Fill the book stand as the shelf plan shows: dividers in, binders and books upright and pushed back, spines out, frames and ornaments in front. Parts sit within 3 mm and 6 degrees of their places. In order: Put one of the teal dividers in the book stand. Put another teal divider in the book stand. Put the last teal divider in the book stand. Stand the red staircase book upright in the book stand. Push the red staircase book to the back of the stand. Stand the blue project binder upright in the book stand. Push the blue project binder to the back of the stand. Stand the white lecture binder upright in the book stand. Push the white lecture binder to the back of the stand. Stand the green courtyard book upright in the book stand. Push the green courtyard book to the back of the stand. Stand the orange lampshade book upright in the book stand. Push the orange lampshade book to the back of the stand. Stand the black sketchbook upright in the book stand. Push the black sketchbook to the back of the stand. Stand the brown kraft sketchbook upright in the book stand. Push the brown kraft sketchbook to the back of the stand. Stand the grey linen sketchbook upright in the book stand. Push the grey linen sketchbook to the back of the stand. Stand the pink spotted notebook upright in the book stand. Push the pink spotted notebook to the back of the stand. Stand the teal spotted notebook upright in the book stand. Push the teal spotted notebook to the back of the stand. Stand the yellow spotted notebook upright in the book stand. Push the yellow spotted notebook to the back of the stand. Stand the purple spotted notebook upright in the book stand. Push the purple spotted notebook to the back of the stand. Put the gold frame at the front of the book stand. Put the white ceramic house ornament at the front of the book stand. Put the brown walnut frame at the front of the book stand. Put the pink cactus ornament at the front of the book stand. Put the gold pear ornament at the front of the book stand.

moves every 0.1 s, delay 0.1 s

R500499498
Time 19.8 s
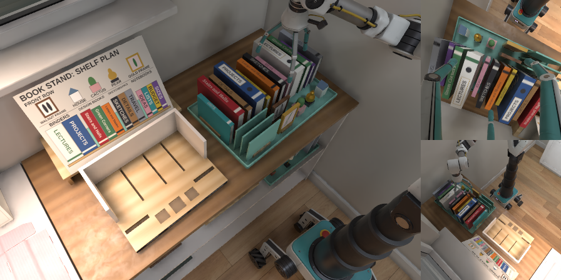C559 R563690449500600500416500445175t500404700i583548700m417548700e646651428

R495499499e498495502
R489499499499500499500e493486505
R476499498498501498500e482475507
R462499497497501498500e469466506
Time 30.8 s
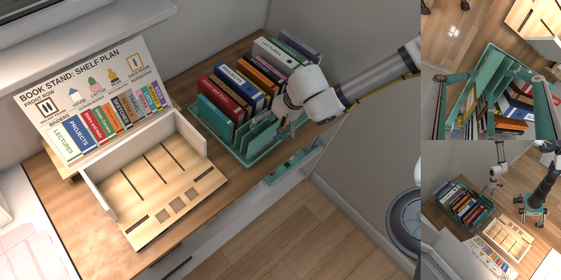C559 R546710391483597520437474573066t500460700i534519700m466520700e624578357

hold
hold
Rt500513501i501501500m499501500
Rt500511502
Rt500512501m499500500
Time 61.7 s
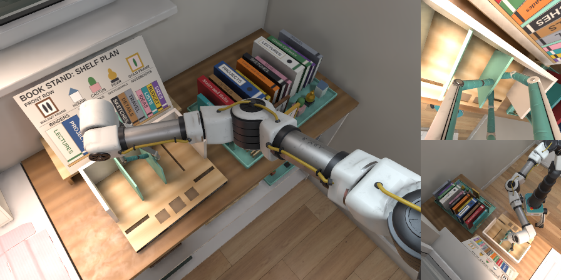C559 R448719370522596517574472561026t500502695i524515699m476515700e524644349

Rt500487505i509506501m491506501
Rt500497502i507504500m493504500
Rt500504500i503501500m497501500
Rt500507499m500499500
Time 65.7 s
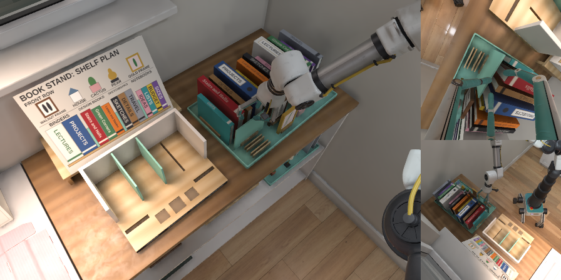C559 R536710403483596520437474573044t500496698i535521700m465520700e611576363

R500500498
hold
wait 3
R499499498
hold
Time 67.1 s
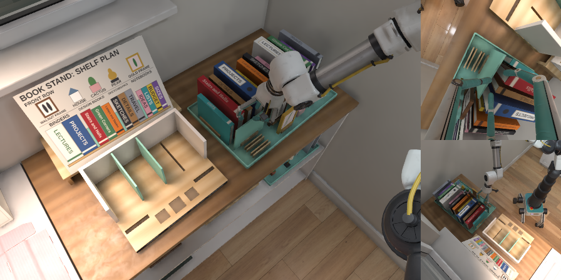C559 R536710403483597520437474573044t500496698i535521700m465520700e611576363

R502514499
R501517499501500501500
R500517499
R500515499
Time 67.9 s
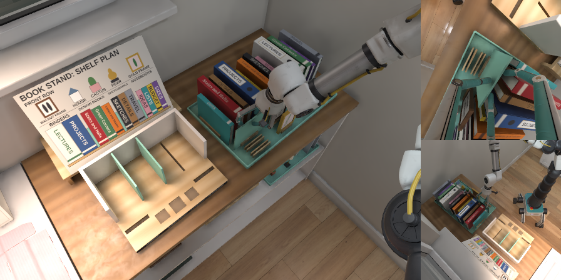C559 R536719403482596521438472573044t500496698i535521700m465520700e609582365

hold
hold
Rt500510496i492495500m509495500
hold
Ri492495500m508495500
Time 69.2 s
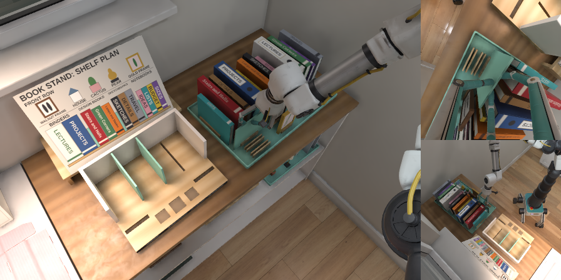C559 R536719403482596521438473573026t500502696i524515700m476515699e609582365

hold
hold
R501498499
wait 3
R500492499
R500483499
R501468498e507483492
R501455498e509476488
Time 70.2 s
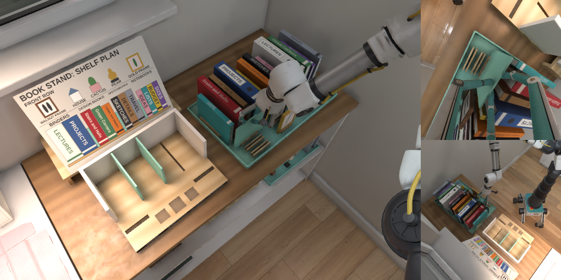C559 R536717404482596521438473573026t500502696i524515699m476515699e610580365

R500443498e512469483
R500435498e512464479
R500431498499500499500e513466477
R499431495499501499500
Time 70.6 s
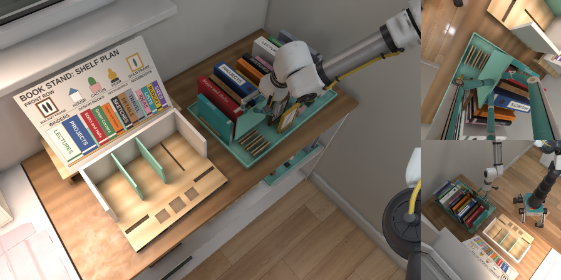C559 R536699404482596521438472573026t500502696i524515699m476514699e614569359

R491438487499505499500
R481449476500510500500
R470468465500515500500
R463487458499520500500
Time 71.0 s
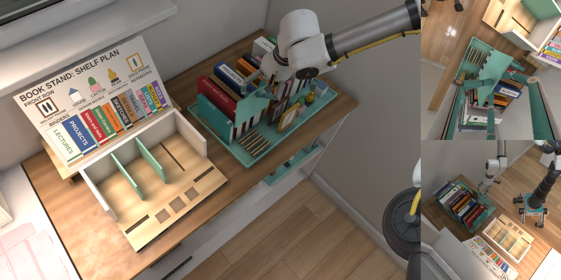C559 R534678400483596521441473576026t500502696i524515699m476514699e618560351

R459502456499522501500
R458511458499523502500
R459516461499523503500
R461520464499523503500
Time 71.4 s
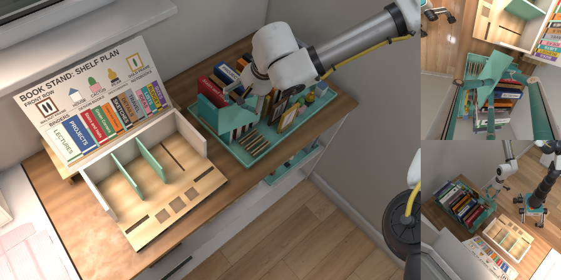C559 R519677385489596524465473590026t500502696i524515699m476514699e607565359

R462523468499523504500
R463525473499523505500
R465526480500523506500
R466526485500523506500
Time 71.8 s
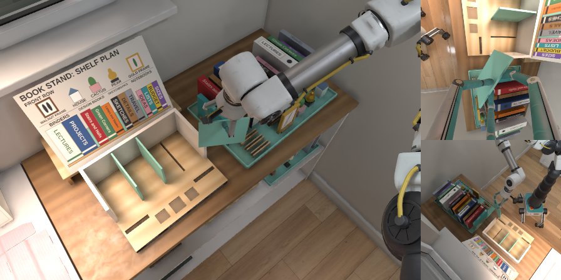C559 R508684375492596526489474596026t500502696i524515699m476514699e598578367

R467525491501523505500
R467524495501523504500
R467521501501523503500
R467519505501523502500e465585494
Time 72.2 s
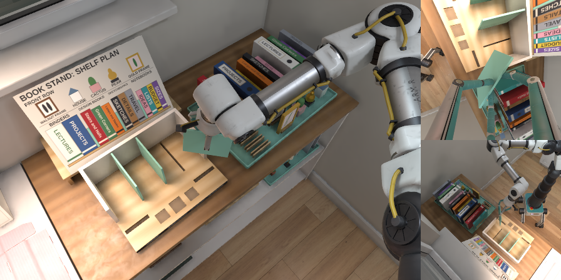C559 R494695372494596528520474594026t500502696i524515699m476514699e585614374

R466515508501523501500e460572489
R466512509501523500500
R465510511500523499500
R466509513500523499500
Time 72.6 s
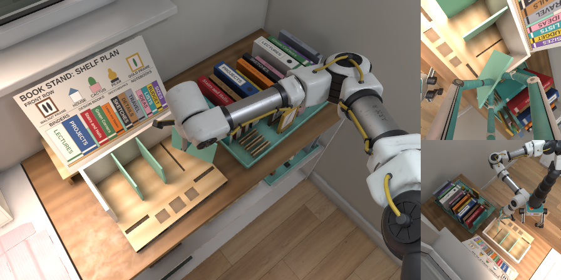C559 R484700375501596528543474586026t500502696i524515699m476514699e574633371

R466510514499523498500
R467511515499522498500
R471514513499519498500
R477516511499516498500
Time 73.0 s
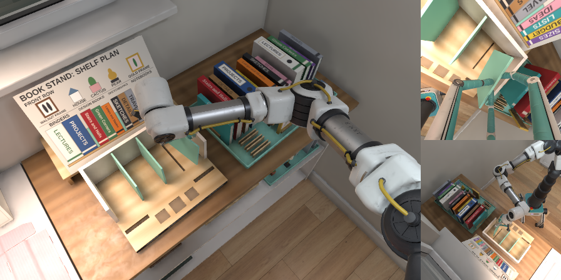C559 R473704380511596525565474572026t500502696i524515699m476514699e556646363

R485517507500511499500
R491515504500506500500
R496511502500503500500
R499507501
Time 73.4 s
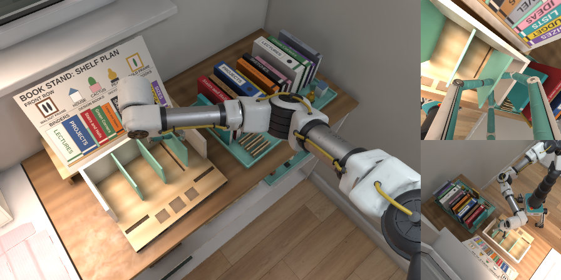C559 R466711383516596521575474561026t500502696i524515699m476514699e545650358

R500503500
R500501499501500501500
hold
hold
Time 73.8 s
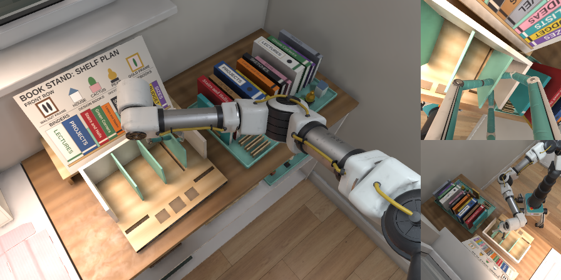C559 R466713384516596521575474561026t500502696i524515699m476514699e545651357

hold
hold
hold
hold
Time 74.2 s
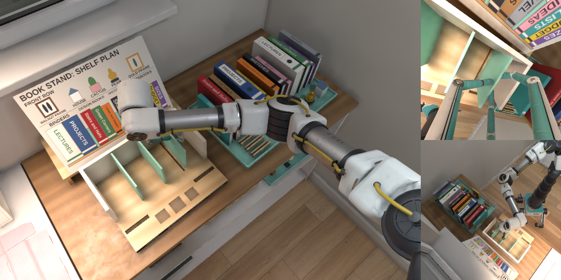C559 R466713384516596521575474561026t500502696i524515699m476514699e545651357

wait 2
R501498498500500499500
R500499497
R498499496
R497500495
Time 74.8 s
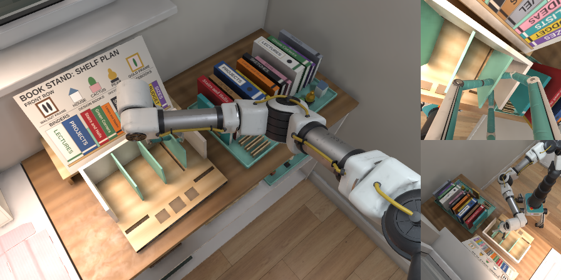C559 R465713384517596521575473561026t500502696i524515699m476514699e545651357

R497499495
R497499495500500499500
R498500496
R499502497
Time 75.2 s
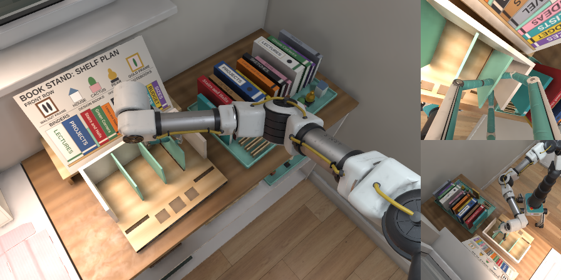C559 R464713382518596521575473561026t500502696i524515699m476514699e543651356

R500503498
R501504498
R502503498
R502502497
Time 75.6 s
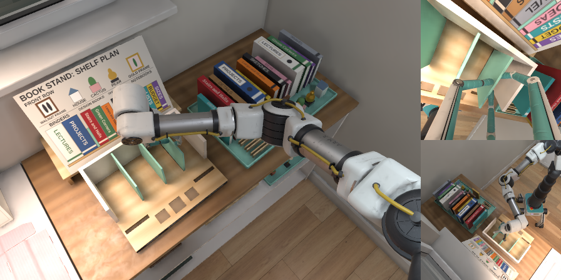C559 R464715382518596521575473561026t500502696i524515699m476514699e542652355

R502501497
R501500499499500499500
R500501500498500498500
R499501501497500498500
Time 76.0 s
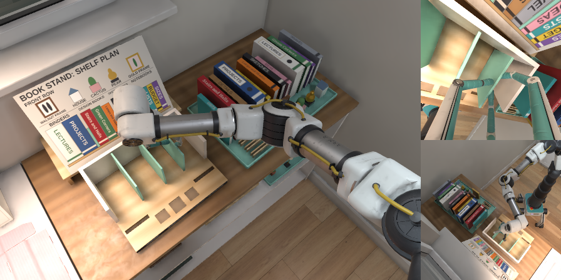C559 R464716382518596521575473561026t500502696i523515699m476514699e543652355

R498502502498500498500
R498502502498500498500
R499503502
R499504501499500499500
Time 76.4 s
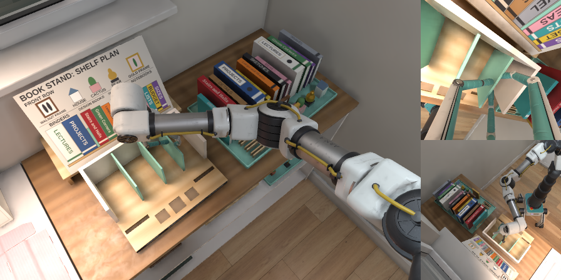C559 R463717383521596518574473561026t500502696i523515699m476514699e540652354

R500503500
hold
hold
hold
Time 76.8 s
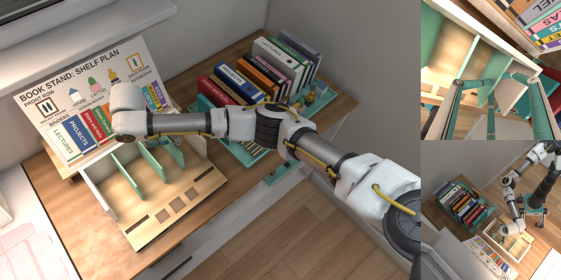C559 R463719383521596517574472562026t500502695i523515699m476515699e538652353

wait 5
Rt500487504i508505500m492505500
Rm491505500
Rt500487505i509506501m491506501
Rt500497502i508504500m493504500
Rt500504500i504501500m497501500
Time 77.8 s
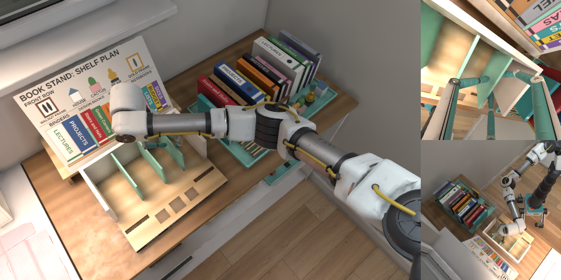C559 R463719383521596517574472562047t500488700i532520700m467520700e538652353

Rt500507498m499500500
Rt500506498i499499500m501499500
hold
hold
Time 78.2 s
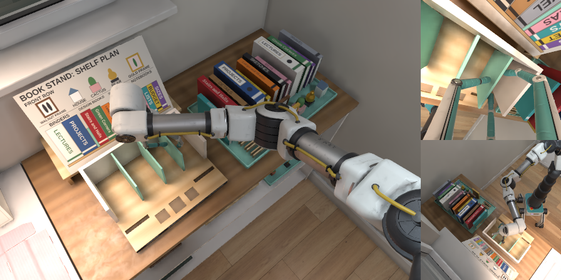C559 R463719383521596517574472562045t500494699i535521699m465520700e538652353

Rt500501500
hold
hold
R501491499t500487501i487492500m513492500
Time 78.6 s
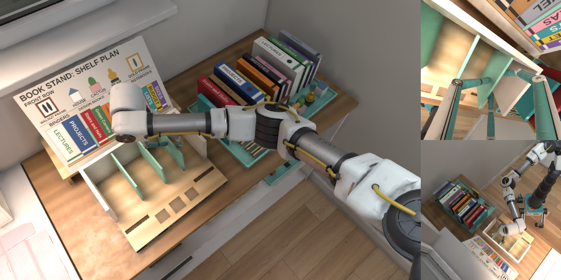C559 R463719383521596517574472562044t500496698i535520700m465520699e538652353

R501483499t500473501i492495500m508495500
R502473501500496500500t500476501i496498500m504498500e502488507
R505468504499492500500t500487500i502501500
R507471508499486501500
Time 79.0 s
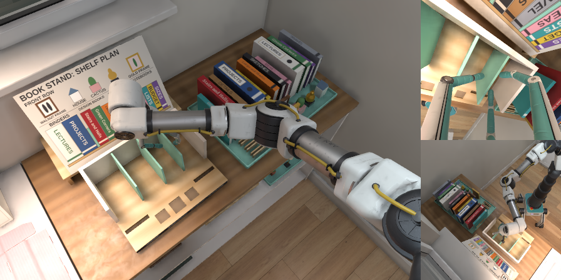C559 R463714383521596518573472562047t500471700i526515700m473515700e539651354

R509479512499481501500
R510487513498478501500
R510492514498477501500
R510494514498477501500
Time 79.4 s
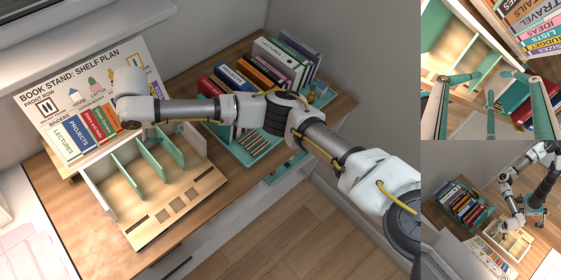C559 R465707388515597520557475578051t500468700i528516700m473516700e546645360

R510496514498477501500
R510496514498477500500
R510497514498477500500
R510497514498477500500
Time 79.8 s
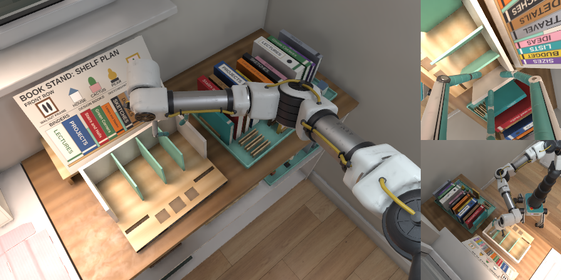C559 R468706394509597521533477592051t500468700i528516700m473516700e553642364

R510498514498477500500
R510498514498477500500
R510497514498477500500
R510497514498477499500
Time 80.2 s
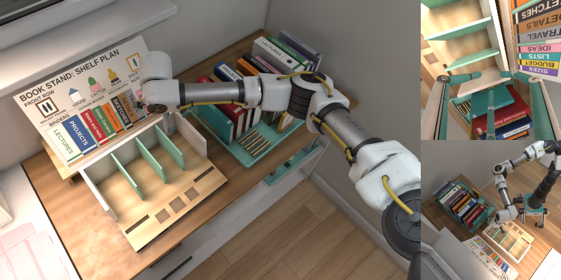C559 R470706398504598521510479597051t500468700i528516700m473516700e558639367

R509497514498477499500
R509496514498477499500
R509496514498477499500
R510496513498477499500e510488505
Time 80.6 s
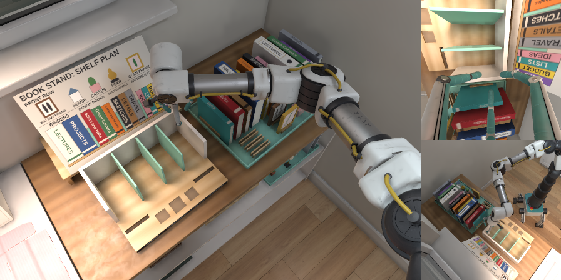C559 R473705403500598519482481597051t500468700i528516700m473516700e563635369

R510496513498477498500e508488504
R509496513499477498500
R509496513499477498500
R509496512499477498500
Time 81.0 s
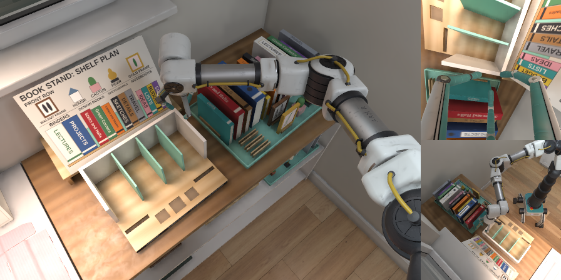C559 R476704408497599516456484588051t500468700i528516700m473516700e567631371

R509495513499477498500
R509494513499477498500
R509494512500477498500
R509494512500477497500
